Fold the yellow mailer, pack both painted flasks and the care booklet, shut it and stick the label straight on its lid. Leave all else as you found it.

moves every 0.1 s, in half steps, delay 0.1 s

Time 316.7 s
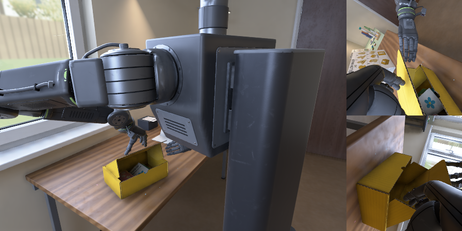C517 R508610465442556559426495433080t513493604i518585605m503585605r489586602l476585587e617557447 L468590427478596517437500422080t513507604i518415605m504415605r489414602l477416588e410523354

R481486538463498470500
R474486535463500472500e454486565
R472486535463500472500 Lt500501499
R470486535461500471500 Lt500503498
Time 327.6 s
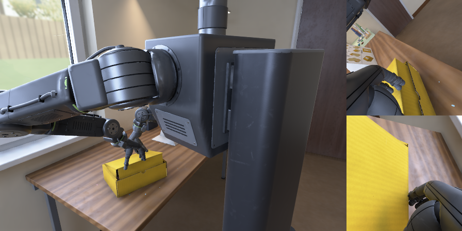C517 R460619473531595502405531494079t514497605i513590603m503585605r489586602l476585587e541561467 L465610431501600500434500424078t513507604i518414605m508418605r490414602l477415587e413536358

Rt499498499i504492503 L496552504m493494500
Rt498496499i505490504 L496536504m492494500
Ri506488504m501500500 L496522504m491494500
Ri507487504 Lm490494499
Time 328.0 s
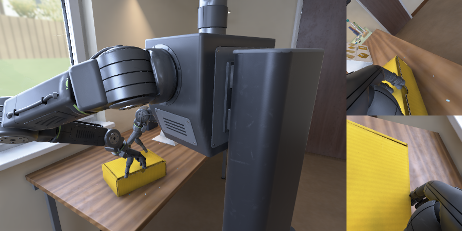C517 R459619473530595502405530495081t513495605i512592602m502586605r489586602l476585587e541561467 L465618431501600499434500425079t513507604i518414605m509416606r490414602l477415587e415539359

Ri507486505 Lm489494499
Ri508486505 Lm488494499
Ri508485505
Ri508483505 Lm487494499
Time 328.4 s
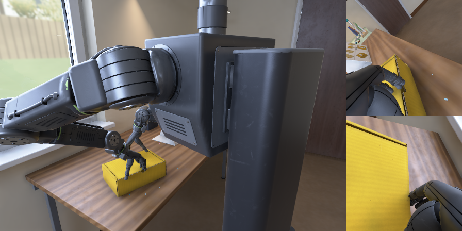C517 R459619474530595502405530496081t513493604i513591603m503586605r489586602l476585587e541561467 L465619431501600499434500425079t513507604i518414605m508416606r490414602l477415587e415539359

Ri508483505 Lm486494499e506528483
Ri508482505 Lm485493498e516558464
Ri509482504 Le526582449
Ri509481504 L493498507m485493498e536588448
